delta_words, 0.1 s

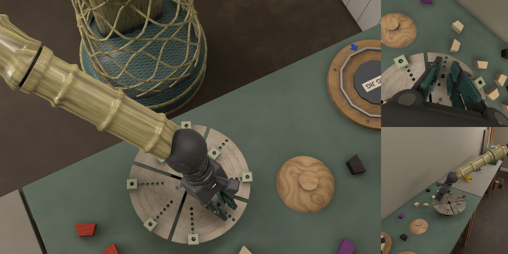R 72 1143 195, 35 88 -31, -66 0 -75, 22. Camera 1290, 0 95 32, 100 0 0

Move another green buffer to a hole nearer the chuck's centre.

R down 6 away 1 close 22
